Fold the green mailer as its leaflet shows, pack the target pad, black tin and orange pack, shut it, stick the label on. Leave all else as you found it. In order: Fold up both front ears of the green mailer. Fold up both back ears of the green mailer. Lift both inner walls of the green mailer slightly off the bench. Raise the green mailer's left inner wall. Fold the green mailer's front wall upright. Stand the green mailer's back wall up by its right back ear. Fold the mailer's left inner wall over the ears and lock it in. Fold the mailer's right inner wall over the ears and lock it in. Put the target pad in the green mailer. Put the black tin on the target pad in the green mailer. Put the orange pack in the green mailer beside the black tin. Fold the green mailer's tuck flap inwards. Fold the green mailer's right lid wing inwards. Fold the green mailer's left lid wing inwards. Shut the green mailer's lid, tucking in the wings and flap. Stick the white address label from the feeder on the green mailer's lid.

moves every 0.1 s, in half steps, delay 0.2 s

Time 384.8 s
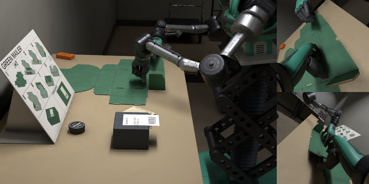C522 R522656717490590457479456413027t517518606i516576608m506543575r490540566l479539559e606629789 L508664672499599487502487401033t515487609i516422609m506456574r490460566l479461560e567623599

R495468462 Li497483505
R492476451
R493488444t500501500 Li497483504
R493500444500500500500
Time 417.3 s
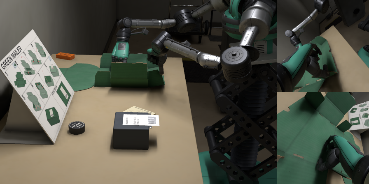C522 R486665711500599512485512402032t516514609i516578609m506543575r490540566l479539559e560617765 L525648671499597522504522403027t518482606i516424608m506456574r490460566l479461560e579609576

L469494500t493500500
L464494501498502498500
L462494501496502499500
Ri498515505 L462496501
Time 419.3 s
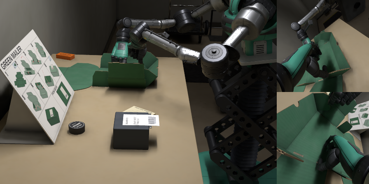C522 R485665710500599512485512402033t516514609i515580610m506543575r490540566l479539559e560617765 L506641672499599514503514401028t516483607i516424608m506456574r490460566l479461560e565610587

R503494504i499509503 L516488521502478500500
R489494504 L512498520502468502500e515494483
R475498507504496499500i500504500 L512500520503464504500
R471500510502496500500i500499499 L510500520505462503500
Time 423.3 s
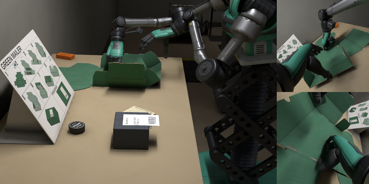C522 R480665712500599512488512401033t515514609i515580610m506543575r490540566l479539559e556613761 L519637697473596503596528490096t516511623i521397625m504397625r488400623l472401605e569632616

hold
hold
hold
L504530497500500510500e514502477
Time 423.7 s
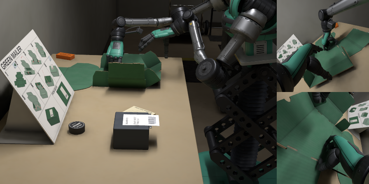C522 R480665712500599512488512401033t515514609i515581610m506543575r490540566l479539559e556613761 L519637697473596503596528490096t515513623i521398625m504393625r488394621l473399604e569632616

L513558493502500520500e530506457
L511566494502502520500
L501560496502502518500
L492546500502500510500
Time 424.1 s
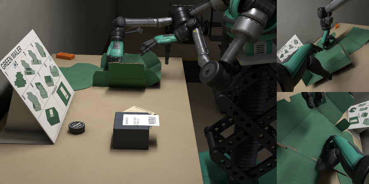C522 R480665712500599512488512401033t515514609i515581610m506543575r490540566l479539559e556613761 L521646696462592504592538490096t515512623i521398625m504393625r488393621l473399604e574633609

Ri498507505 L484528501
L478512502
R504530507 L474498501
R506530509 L470490502498500490500
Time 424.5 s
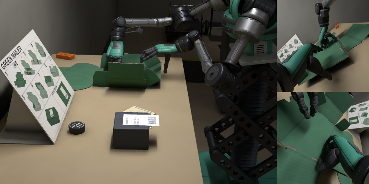C522 R480665712500599512488512401033t515514609i515581610m506543575r490540566l479539559e556613761 L519652696458590505590543490096t515512623i521398625m504393625r488393621l473399604e576634607

R508532509 L468484502498500480500
L466482505498500478500
R507532507 L464484505498500480500e467486521
L460486504498500482500t501497501
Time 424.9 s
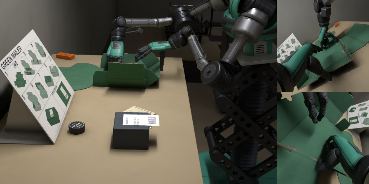C522 R480664712500599512487512402033t515514609i515581610m506543575r490540566l479539559e556614761 L513649696468595504594532490096t515514622i521398625m504393625r488393621l473399604e571633611

L458488502497500482500
L460492504497500484500t501495502
L462500503499500484500t500494502
L472516503498500482500t500493502
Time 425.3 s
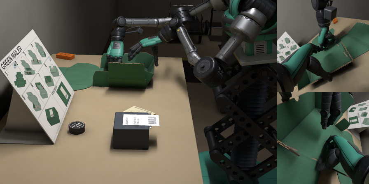C522 R480664712500599512487512402033t515514609i515581610m506543575r490540566l479539559e556614761 L506647697481598502598519489096t515516622i521398625m504393625r488393621l473399604e565630616

L486534501498500480500t501492503
L496550501498500480500t501491503
R507532507 L500562498496500480500
L500560498497498482500t500492503
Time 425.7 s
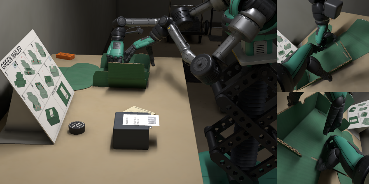C522 R480664712500599512487512402033t515514609i515581610m506543575r490540566l479539559e556614761 L504652697496600501599504489096t515514622i521398625m504393625r488393621l473399604e564629619

L500550500500498488500
L500544500499500494500
R507530507i499506504 L495538497
R507522507 L493530497t500498501
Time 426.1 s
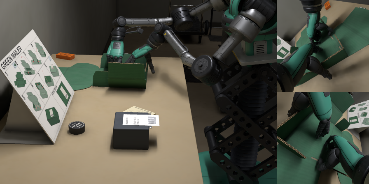C522 R480664712500599512487512402034t515514609i515581611m506543575r490540566l479539559e556614761 L505661697504600500599496489096t515510624i521398625m504394625r488393621l473399604e565631620

R507510505
R505496505i500504503e498492509 Lt500498501m501499501
R501482504i500502502e496486511 L495528495
R497464505497504496500i500499500 Lt500497501
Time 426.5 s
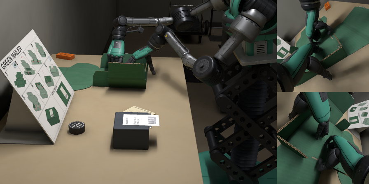C522 R481663713501599514487514402036t516514609i514585614m506543575r490540566l479539559e556613763 L505661698502600500599498489096t515511623i521398625m503394625r488393621l473399604e566631620

R493454507491510494500i501495497
R490454520486516491500i501495496 Lt500499500m501499501
R484458534481522487500
R480458545479524486500 Lt499500500m501499501
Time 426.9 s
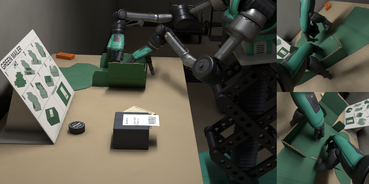C522 R481654715506600508481509402034t516514609i515581612m506543575r490540566l479539559e556611766 L504661697502600500599498489096t516510624i521398625m504394625r488393621l473399604e566631620

R478454553477524486500
R476448556477522486500 Lt499500500m501498501
R477446558479522488500 Lt499499500m501498501
R477450551482522489500 Lm501498501
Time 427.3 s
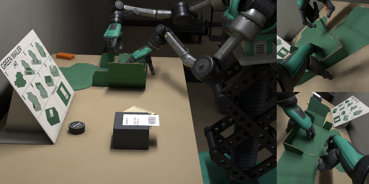C522 R477643725515598489464495407033t515514610i515581610m506543575r490540566l479539559e556608770 L504661697501600500599499489096t515512623i521398625m504394625r488393621l473399604e566631620

R482460544486518489500
R489478527491510494500
Lm501497501
R496504499
